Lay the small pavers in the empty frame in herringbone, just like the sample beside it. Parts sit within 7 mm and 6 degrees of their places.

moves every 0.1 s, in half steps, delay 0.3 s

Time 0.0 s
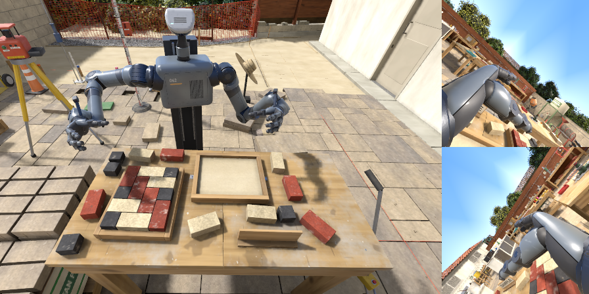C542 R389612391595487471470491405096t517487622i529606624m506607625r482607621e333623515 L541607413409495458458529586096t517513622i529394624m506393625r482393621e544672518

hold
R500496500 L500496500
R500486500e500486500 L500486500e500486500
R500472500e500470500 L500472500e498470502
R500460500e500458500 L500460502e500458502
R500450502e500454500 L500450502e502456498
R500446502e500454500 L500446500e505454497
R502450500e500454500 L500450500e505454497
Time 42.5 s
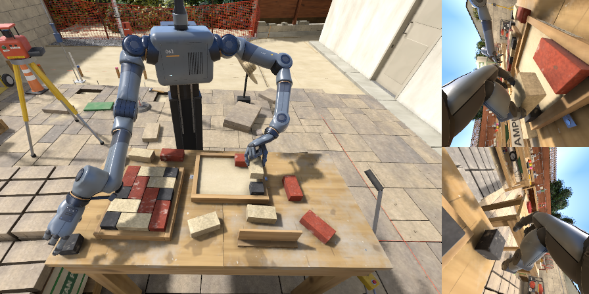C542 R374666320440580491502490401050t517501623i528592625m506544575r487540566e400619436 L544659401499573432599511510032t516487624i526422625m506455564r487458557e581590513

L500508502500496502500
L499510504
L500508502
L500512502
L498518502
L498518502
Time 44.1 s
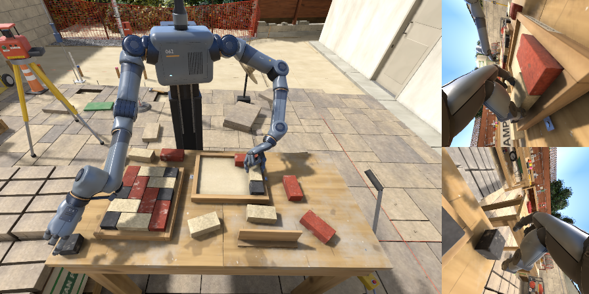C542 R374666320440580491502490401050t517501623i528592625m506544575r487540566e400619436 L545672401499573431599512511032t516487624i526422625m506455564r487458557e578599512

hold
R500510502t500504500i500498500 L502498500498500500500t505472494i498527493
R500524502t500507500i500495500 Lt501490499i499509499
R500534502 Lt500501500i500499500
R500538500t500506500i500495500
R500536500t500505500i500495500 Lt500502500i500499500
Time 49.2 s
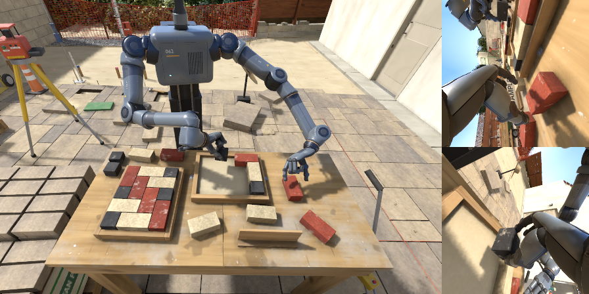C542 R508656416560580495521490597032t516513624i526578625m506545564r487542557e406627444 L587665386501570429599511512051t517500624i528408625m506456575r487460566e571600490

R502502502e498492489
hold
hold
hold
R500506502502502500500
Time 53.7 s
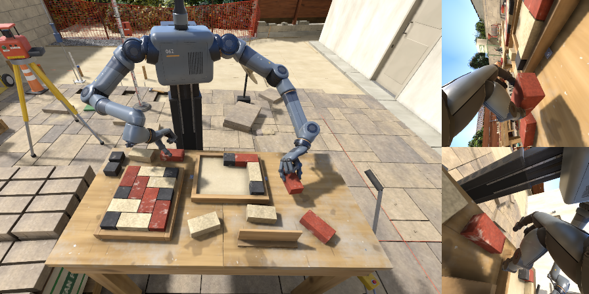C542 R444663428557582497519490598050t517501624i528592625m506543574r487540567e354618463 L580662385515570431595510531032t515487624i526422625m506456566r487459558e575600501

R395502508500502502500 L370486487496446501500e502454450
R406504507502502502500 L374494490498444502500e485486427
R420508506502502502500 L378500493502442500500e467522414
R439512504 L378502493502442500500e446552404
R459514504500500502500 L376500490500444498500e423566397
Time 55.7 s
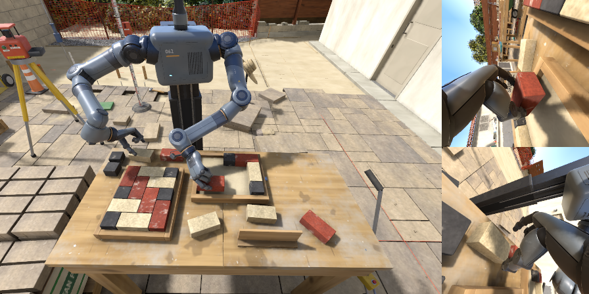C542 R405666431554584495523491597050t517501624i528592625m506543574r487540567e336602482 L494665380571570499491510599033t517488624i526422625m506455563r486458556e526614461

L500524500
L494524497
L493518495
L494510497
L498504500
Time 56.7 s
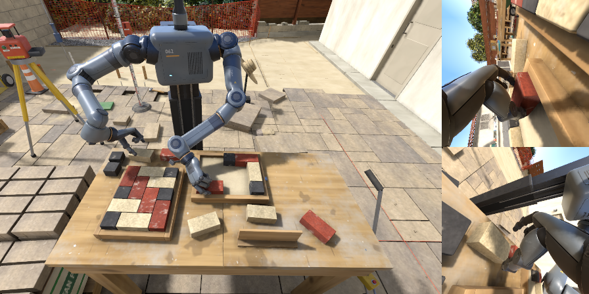C542 R405666431554584495523491597050t517501624i528592625m506543574r487540567e336602482 L493672379572569501490509599033t517488624i526422625m506455563r486458556e521616461

R502540500502500500500t500504500i500496500 Lt500501500
R500536500t500504500i500496500 Lt500501500i500498500
R500528500t500504500i500496500 L500498500t500501500i500498500
R502518500t500503500i500496500 L500486500500500502500t500505500i500494500m500500502r500501502
R500510500t500503500i500495500 L500470500t500510499i501490500m500500506r500501505
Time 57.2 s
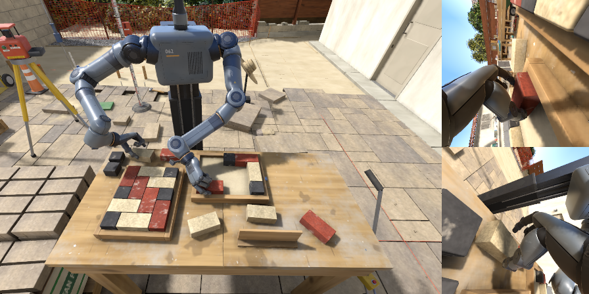C542 R405674431554584496523490597043t517505624i527587625m506543574r487540567e338606481 L493672379573569501490509599037t517491624i527420625m506455563r486458556e520616461

Ri500495500 L506442503500498502500i501490500m500502507r500502506
Rt500502500i500495500 L515420508502496500500t500504500i500495500m500501508r500501506e536476490
Rt500502500i500501500 L534410516502494500500i500498500r500501505e554470494
Rt500503500i500501500 L555414525502494502500m500499504r500500504
Rt500505500i499493499 L574430534502492502500t500499500
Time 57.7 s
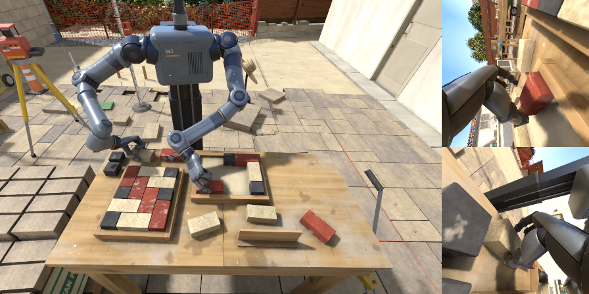C542 R405677431554584496523490597036t517510624i527581625m506543574r487540567e339608481 L493663379572570501489509599051t517500623i528409625m506457569r487460562e523614460

Rt501518498i498478496m500500498r500500498 L586448542504490501500
Rt502530494i497467491m500500497r500500497 L594464545504490501500
Rt502534493i497466490m500500497r500500497 L598476546504490501500e579490549
Rt503536491i497465489m500500497r500500497 L600486546502490500500e576488555
R502496500t505536491i497465489m500500497r500500497 L602492547502490502500e571488560
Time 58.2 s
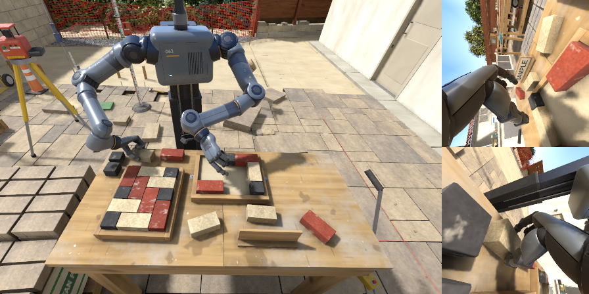C542 R405677431554584496523490597033t517512624i526579625m506543573r487540566e339608481 L511644388570571507483507598051t517499623i528408625m506456574r487460566e541609464

R502488500m500500497r500500497 L602498549504490503500e567486565
R502476502m500500497r500500497 L602498549504490503500e560482566
R504454501498506500500 L602498549502490502500e556478570
R511432498498516500500m500500497r500501497 L600500548502490502500e551474571
R534422489500528500500 L600500548502490502500
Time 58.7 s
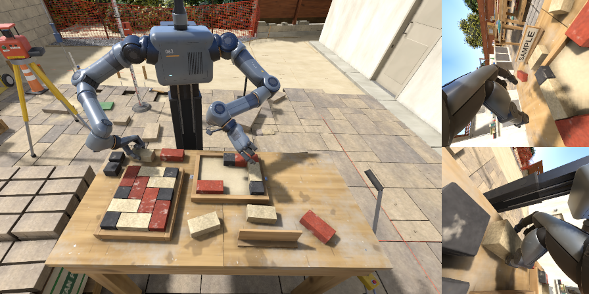C542 R405676431554584496523490597032t515513624i526578625m506543568r487540561e339608481 L538642400568572515474504597051t517499623i528408625m506456574r487460567e562606479

R562422481500538500500 L602498549502492500500
R585438473500546500500t506535491m500501498r500501499e498496500 L602498549502492500500
R600458467500550498500 L600500546502492502500
R609476465500554498500 L594500543502492502500
R611488463500556500500 L586500542502492502500e520448554
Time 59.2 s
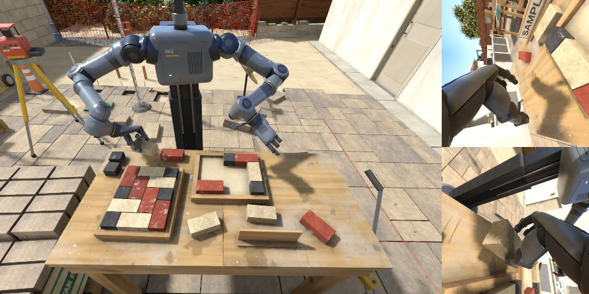C542 R414659427551584483545491589032t515513624i526578625m506544565r487541557e336602484 L565641413565573521466502594051t517499623i528408625m506456574r487460567e575599499

R613494463498556500500 L575500536
R613496463498558500500e542556468 L562500530500496502500
R615496464498558498500t507536491r500501499e567586476 L545502521
R619494462496556497500e596608483 L530504515500498500500
R619494462496554497500e623612489 L517504509
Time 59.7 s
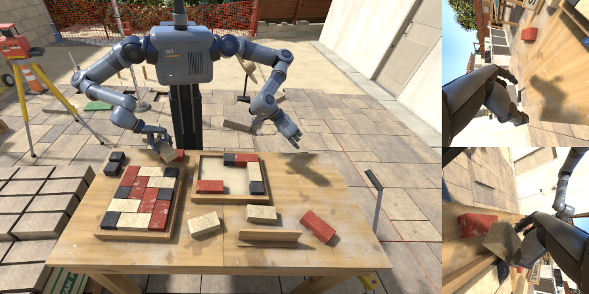C542 R443655416536585461583491556032t515513624i526578625m506545564r487542557e340608478 L588642424562574526461501592051t517499623i528408625m506456574r487460567e582586516

R615496464498552498500e641600492 L510502504
R607502466498544500500e638578496 L504502503
R596508471498536500500e624552497
R572512479496528499500
R551514488496518501500
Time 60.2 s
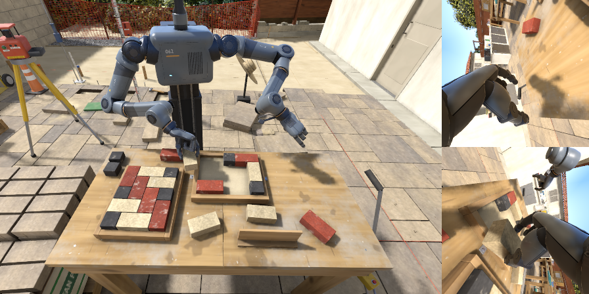C542 R472655405513585448599490509032t517513624i526578625m506545564r486543556e367634473 L595643427561574527459501591051t517499623i528408625m506456574r487460567e583582520

R527512494498510502500
R512504498
R504500501
hold
hold
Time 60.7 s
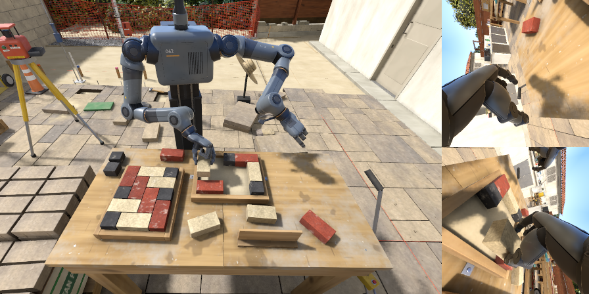C542 R486659400502584446599491490032t517512624i526578625m506545564r486543556e389642473 L595643427561574527459500591051t517499623i528408625m506456574r487460567e583582520

hold
hold
hold
R500494502
hold
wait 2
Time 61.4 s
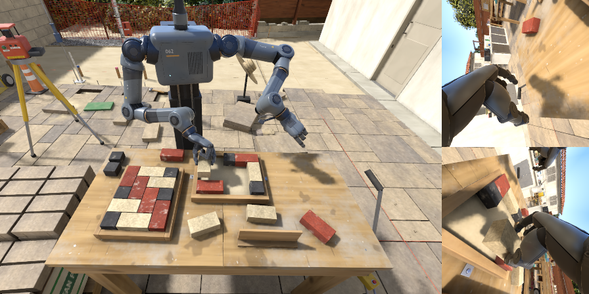C542 R487660400502584446599491490032t517512624i526578625m506545564r486543556e390642473 L594643427561574527459500591051t517499623i528408625m506456574r487460567e583582520

R501502504500502500500
R501510508
R501522508
R499528504
R500526502
R500522502
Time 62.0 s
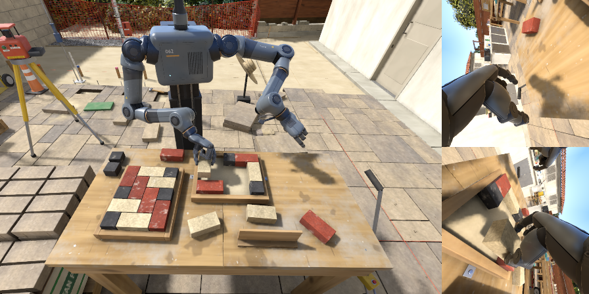C542 R487661401502584446599491490032t517512624i526578625m506545564r486543556e390642474 L594643427561574527459500591051t517499623i528408625m506456574r487460567e583582520

R500520502
R498518500
R495518495
R491516491
R493510493
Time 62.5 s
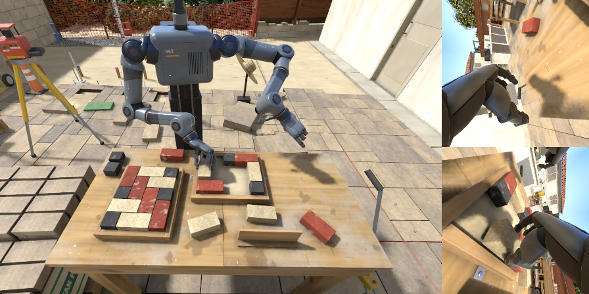C542 R487669401502584446599491490032t517512624i526578625m506545564r486543556e390643476 L594643427561574527459500591051t517499623i528408625m506456574r487460567e583582520

R496506497
hold
hold
hold
hold
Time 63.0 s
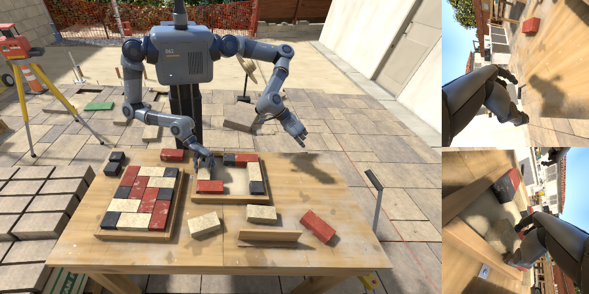C542 R486672400502584446599491490032t517513624i526578625m506545564r486543556e389643476 L595643427561574527459501591051t517499623i528408625m506456574r487460567e583582520

R498498500t502519498i498481497
Rt500499500i500499500
R498498500i500501500
Rt500499500i500501500
Rt500499500i500501500
R500498500t500498500i500501500
R500488500t500492500i501507500m500499504r500499504
R496474501t500490500i501514500m500499507r500497506
R477458506504500501500i501510500m500499508r500497507
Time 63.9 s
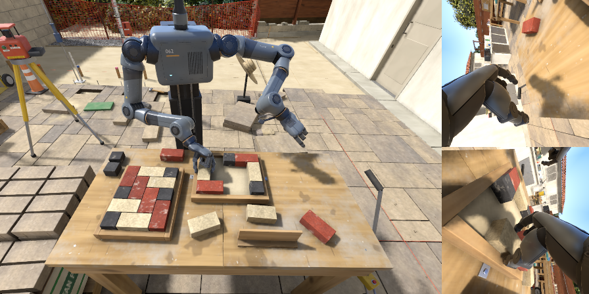C542 R486672400502584445599491490037t517510624i527582625m506545564r486543556e389643476 L594643427561574527459501591051t517499623i528408625m506456574r487460567e583582520

R452450511506500499500t500497500i500503500m500500506r500499506
R423464516510500500500i500498500m500501504r500500504
R402486519514498500500m500501503r500501503
R394496520514498500500e416474529
R394500520516498501500m500500501r500500501e418468534
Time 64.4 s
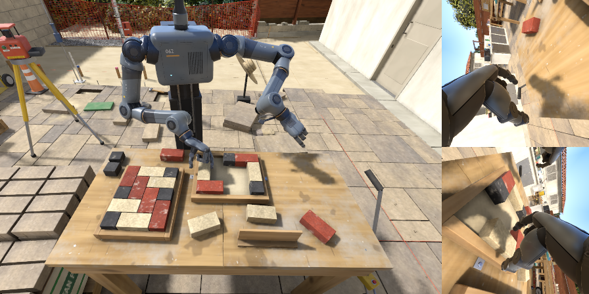C542 R481664401502585447599491489051t517500624i528593625m506543572r487540564e385642475 L595643427561574527459500591051t517499623i528408625m506456574r487460567e583582520

R394502520518498503500
R392500519518500503500
R392500519518500501500
R392502519518498501500
R392502519518498501500e436438536
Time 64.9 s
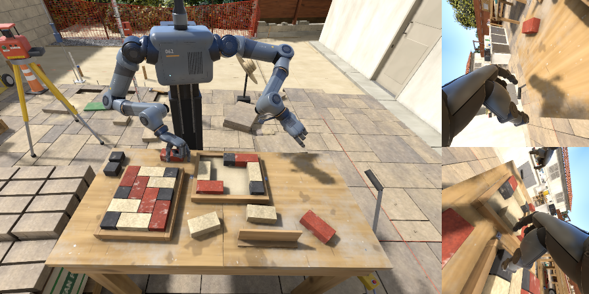C542 R454662407503591459599493490051t517501624i528592625m506544575r487540567e362633483 L594643427561574527459501591051t517499623i528408625m506456574r487460567e583582520

R394500520518498501500e447440538
R394498520518498503500e456440537
R394498520518498503500e464444537
R394502520518500501500e474454536
R392502519518500501500e480462535
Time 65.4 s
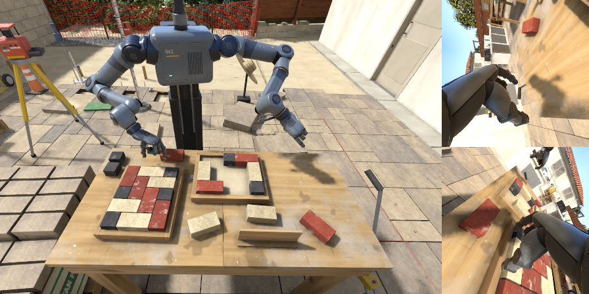C542 R425662413503597475599495491051t517501624i528592625m506544575r487540567e343617493 L594643427561574527459500591051t517499623i528408625m506456574r487460567e583582520

R392502519518498503500e487470532
R394504518516498503500e492478527
R402512517514500502500e495484521
R414518517512500502500e496488514
R435520512510500502500
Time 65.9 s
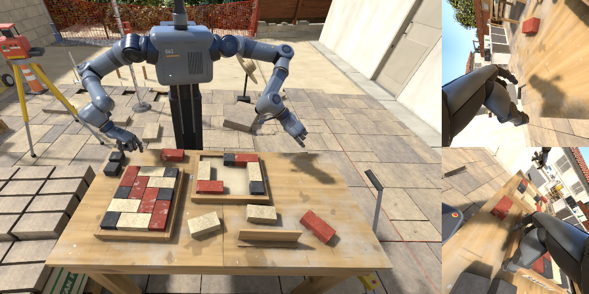C542 R397662419502599490600497492051t517501624i528592625m506544575r487540567e337605503 L594643427561574527459501591051t517499623i528408625m506456574r487460567e583582520

R454520507506500501500
R475516504504500501500
R489510502
hold
hold
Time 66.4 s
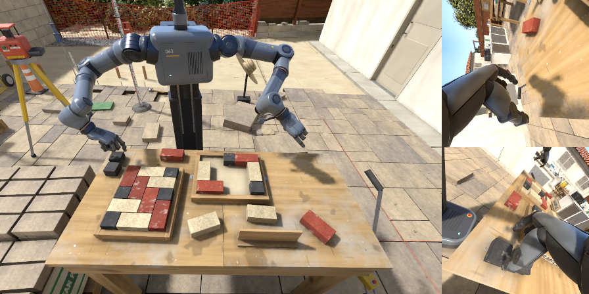C542 R377666423502600499600498492051t517501624i528592625m506544575r487540567e336603507 L594643427561574527459501591051t517499623i528408625m506456574r487460567e583582520

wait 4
R500500500
hold
hold
R500510500t500504500i500496500
R502522498
R504530499498498502500i500496500
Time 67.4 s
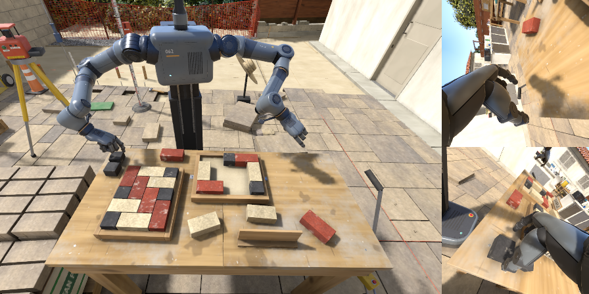C542 R375667423501600500600499492051t517501624i528592625m506544575r487540567e336603507 L594643427561574527459501591051t517499623i528408625m506456574r487460567e583582520

R502534500t500503500i500496500
R500532500t500503500i500496500
R500526500t500503500i500496500
R500516500t500503500i500496500
R500508500i500496500
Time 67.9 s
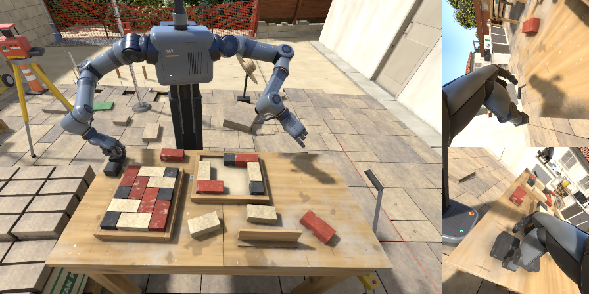C542 R376674423501600499600499493043t517505624i527586625m506544575r487540567e337605506 L594643427561574527459501591051t517499623i528408625m506456574r487460567e583582520

Rt500502500i500495500
Rt500502500i500495500
Rt500502500i500499500
Rt499498500i500501500
Rt500511499i499487498m500500499r500500499
Rt501525497i498474494m500500497r500500497
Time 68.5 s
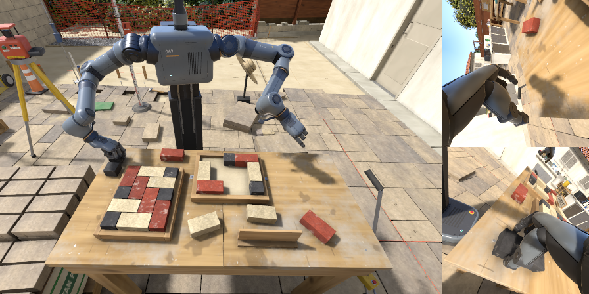C542 R376677423501600499600499493036t517509624i527580625m506544575r487540567e337606505 L594643427561574527459501591051t517499623i528408625m506456574r487460567e583582520

Rt502535493i497465489
Rt503534493m500500497r500500497
Rt505537492i497465488m500500497r500500497
R500498500t507536492m500500497r500500497
R500488500t508536492m500500497r500500497
R502476500500502500500
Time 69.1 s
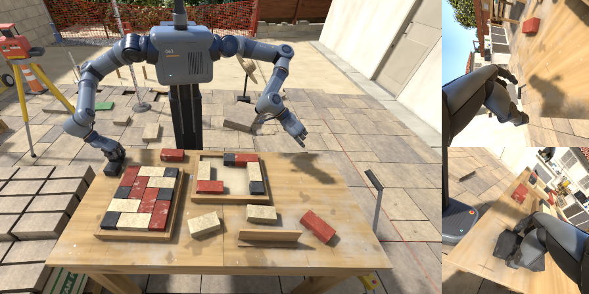C542 R376678423501600499600499493033t513511623i526577625m506544572r487540563e337606505 L594643427561574527459501591051t517499623i528408625m506456574r487460567e583582520

R506454499500506500500t509536492m500500497r500501497
R515432496500512500500
R540422488500520500500m500500497r500501498
R568422478500526500500
R594440470502530500500
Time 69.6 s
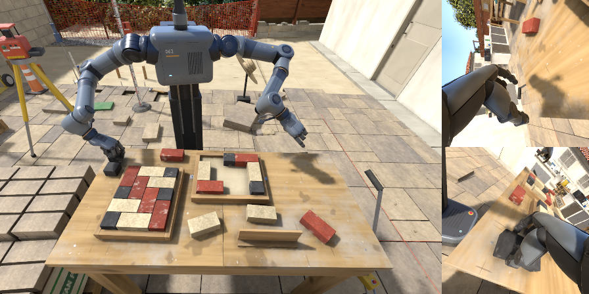C542 R376673423501600499600499491033t514511624i526577625m506544567r487541559e337605507 L594643427561574527459501591051t517499623i528408625m506456574r487460567e583582520

R609462465500534500500m500501498r500501499
R615480462500538498500
R617490462500538498500
R619496464498540498500
R619498464498540500500e547572433
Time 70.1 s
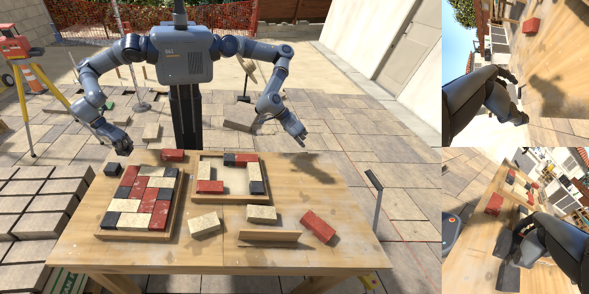C542 R395656417500600499594500467033t515511624i526577625m506544564r487542557e335603503 L594643427561574527459501591051t517499623i528408625m506456574r487460567e583582520

R621498463498542498500e570588430
R622498461498542498500e587590427
R621498463498542500500
R621498463500544500500
R623498465500544500500
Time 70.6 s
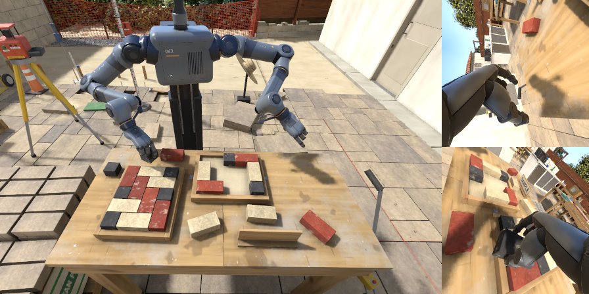C542 R427655407500600500576500435033t515511624i526577625m506545563r486542556e345618484 L594643427561574527459501591051t517499623i528408625m506456574r487460567e583582520

R623498465498542500500
R621498465498540500500
R621498465498540500500
R621500465500540500500
R621500467500538500500t508537491e626476445
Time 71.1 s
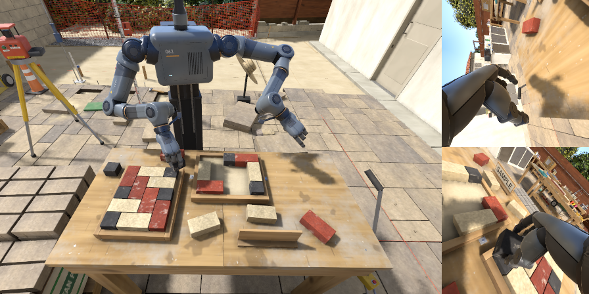C542 R459655396500600499544499410033t515511624i526577625m506545563r486542556e375635465 L594643427561574527459501591051t517499623i528408625m506456574r487460567e583582520

R621498467498536500500e607446426
R617498466498532500500e596424418
R607504466498530500500e596420434
R592512470500526500500e598434467
R570516479500518500500e584456495
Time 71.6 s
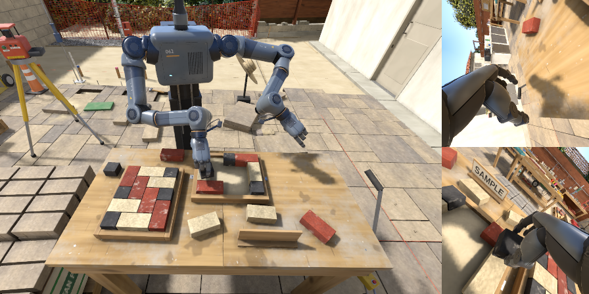C542 R491655387500600499509499400033t516511624i526577625m506545563r486542556e409631448 L595643427561574527459501591051t517499623i528408625m506456574r487460567e583582520

R549518487500512498500e562472506
R525514494500508498500e534482503
R509508495e514488498
Re503494496
R500500500498500500500
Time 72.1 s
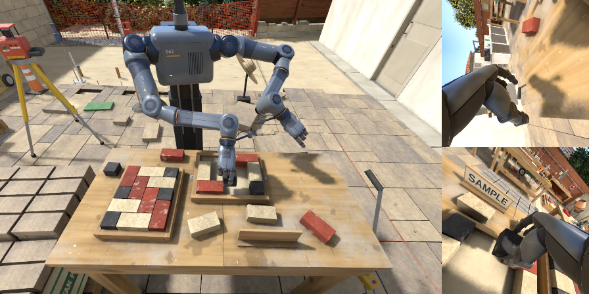C542 R513659379500600499488499401033t517511624i526577625m506545563r486542556e432615440 L595643427561574527459500591051t517499623i528408625m506456574r487460567e583582520

hold
hold
hold
hold
R498496500
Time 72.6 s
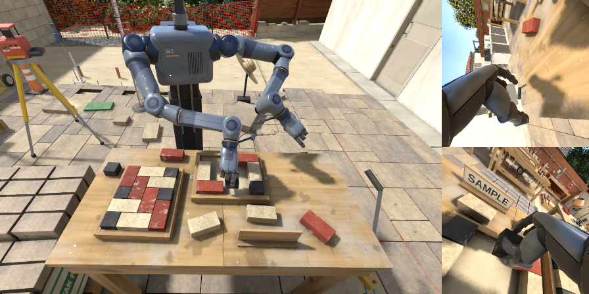C542 R514660379500600498487498401033t517511624i526577625m506545563r486542556e434614440 L594643427561574527459501591051t517499623i528408625m506456574r487460567e583582520

R498496502
hold
hold
hold
R498506498504500503500
R496516497505500505500e507488493
